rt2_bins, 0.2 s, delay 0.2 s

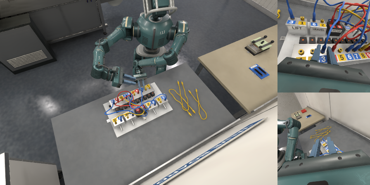R 593 -101 1266, -9 91 -41, 99 10 1, 23. L 446 -54 951, 84 27 -47, 30 -95 0, 21. Base. Camera 1060 -34 1955, -50 -4 -87, -10 100 1

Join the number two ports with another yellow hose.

0 128 128 128 128 128 128 201 120 126 150 124 138 128 206 128 128 128
